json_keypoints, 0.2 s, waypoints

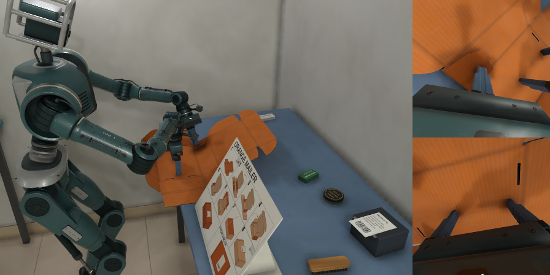R 446 -34 795, 1 0 -100, 1 -100 0, 110. L 553 95 819, 23 -48 -85, -85 -52 7, 0. Base. Camera 299 -1402 1649, 17 87 -47, 98 -21 -2
{"right": {"points": [445.1, -34.2, 914.8, 445.3, 30.8, 794.8, 446.3, -99.1, 794.8]}, "left": {"points": [525.7, 152.7, 920.7, 544.2, 89.5, 819.9, 561.2, 100.0, 818.4]}, "base": [0.0, 0.0, 0.000]}

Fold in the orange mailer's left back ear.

{"right": {"points": [445.6, -34.6, 901.9, 446.4, 31.1, 782.3, 445.2, -98.9, 781.4]}, "left": {"points": [526.5, 153.0, 920.2, 544.8, 90.2, 819.1, 561.7, 100.6, 817.6]}}
